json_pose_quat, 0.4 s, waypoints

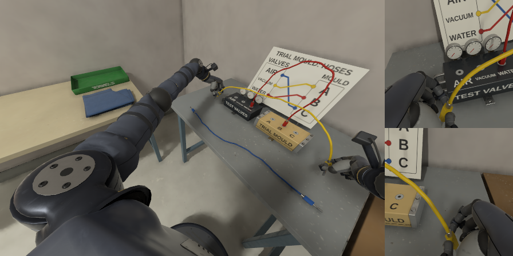R 562 -200 96, 28 41 -87, 82 -57 0, 3, tips 17 34 106, 19 59 107, 7 45 62, -10 43 56, -22 42 50. L 753 304 93, -8 -43 -90, -98 19 0, 3, tips 18 -34 106, 18 -58 108, 7 -45 63, -10 -43 56, -22 -42 50. Base. Camera 116 46 507, 57 40 -72, 58 -81 0
{"right": {"position": [0.562, -0.200, 0.096], "rotation": [0.120, -0.857, -0.446, -0.227], "gripper": 0.003, "thumb": [0.017, 0.034, 0.106], "index": [0.019, 0.059, 0.107], "middle": [0.007, 0.045, 0.062], "ring": [-0.010, 0.043, 0.056], "little": [-0.022, 0.042, 0.050]}, "left": {"position": [0.753, 0.304, 0.093], "rotation": [0.170, 0.621, -0.752, 0.143], "gripper": 0.003, "thumb": [0.018, -0.034, 0.106], "index": [0.018, -0.058, 0.108], "middle": [0.007, -0.045, 0.063], "ring": [-0.010, -0.043, 0.056], "little": [-0.022, -0.042, 0.050]}, "base": [0.000, 0.000, 0.000]}

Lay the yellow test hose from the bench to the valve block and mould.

{"right": {"position": [0.588, -0.186, 0.110], "rotation": [0.144, -0.883, -0.301, -0.331], "gripper": 0.000, "thumb": [0.018, 0.045, 0.101], "index": [0.021, 0.048, 0.101], "ring": [-0.010, 0.044, 0.056]}, "left": {"position": [0.760, 0.276, 0.110], "rotation": [0.264, 0.674, -0.650, 0.230], "gripper": 0.000, "thumb": [0.019, -0.043, 0.101], "index": [0.020, -0.047, 0.102], "ring": [-0.010, -0.042, 0.055]}}
